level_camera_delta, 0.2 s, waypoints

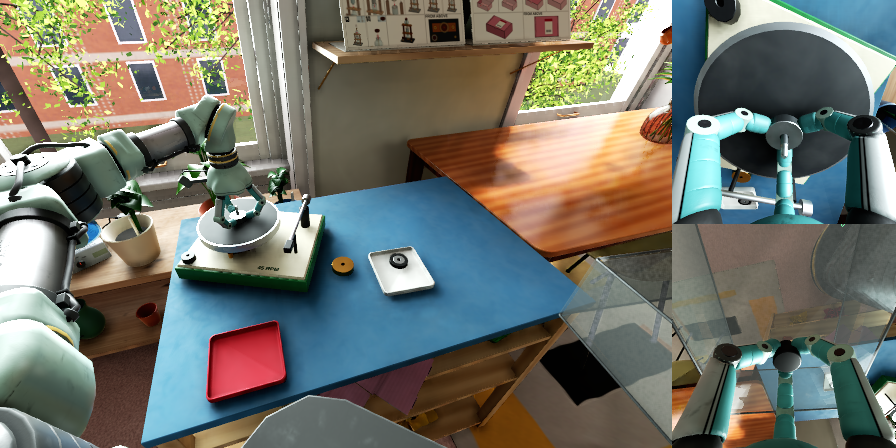R 455 231 118, 0 100 0, -91 0 41, 15, tips 0 -13 144, 14 10 144, -13 10 145. L -235 434 569, 0 100 0, -67 0 74, 32, tips 0 25 132, 21 -12 132, -20 -11 132. Base. Head 24 38. Camera 533, 0 62 78, 100 0 0

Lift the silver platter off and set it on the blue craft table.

R500498500500500500526t503528480i454476437m546478448 L500468500500500500485t500483490i478514482m522513483 B500500500
